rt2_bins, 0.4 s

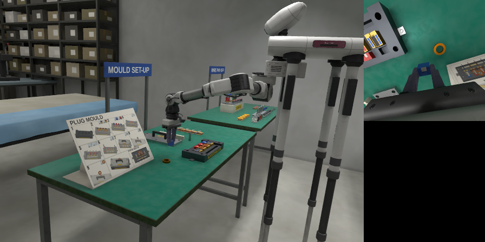R 681 276 105, 0 -1 -100, 31 95 -1, 29. Base. Camera 234 1566 523, 28 -93 -22, -95 -30 6

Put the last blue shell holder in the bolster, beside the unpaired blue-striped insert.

0 128 128 128 128 128 128 252 127 107 129
